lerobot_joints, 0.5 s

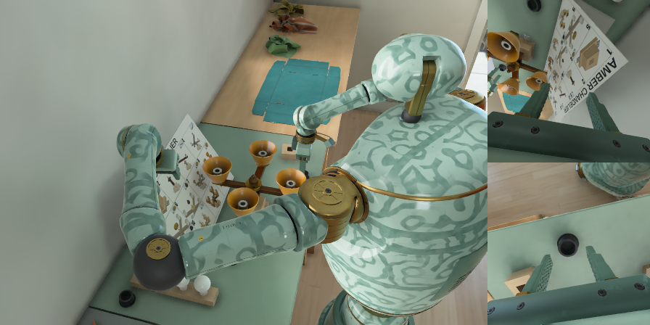R joints 78 32 -100 90 99 -85 50, 474 -159 60, 0 0 -100, -59 81 0, 57. L joints 102 79 -88 107 125 -83 9, 481 365 325, 35 -33 -88, 68 73 -1, 62. Torso joints 358. Base. Camera -279 684 1047, 60 -46 -66, -63 -78 -3
{"right_j1.pos": 78.5, "right_j2.pos": 32.2, "right_j3.pos": -100.0, "right_j4.pos": 90.4, "right_j5.pos": 98.6, "right_j6.pos": -84.8, "right_j7.pos": 50.5, "right_grip.pos": 52, "left_j1.pos": 102.3, "left_j2.pos": 79.5, "left_j3.pos": -88.0, "left_j4.pos": 107.5, "left_j5.pos": 125.0, "left_j6.pos": -82.7, "left_j7.pos": 8.6, "left_grip.pos": 57, "t1.pos": 358.3, "forward.pos": 0.0, "left.pos": 0.0, "turn_left.pos": 0.0}

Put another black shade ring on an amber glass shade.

{"right_j1.pos": 76.8, "right_j2.pos": 31.9, "right_j3.pos": -100.1, "right_j4.pos": 89.0, "right_j5.pos": 96.8, "right_j6.pos": -83.1, "right_j7.pos": 49.5, "right_grip.pos": 52, "left_j1.pos": 102.3, "left_j2.pos": 79.4, "left_j3.pos": -88.0, "left_j4.pos": 107.5, "left_j5.pos": 124.9, "left_j6.pos": -82.7, "left_j7.pos": 8.5, "left_grip.pos": 57, "t1.pos": 358.3, "forward.pos": 0.0, "left.pos": 0.0, "turn_left.pos": 0.0}
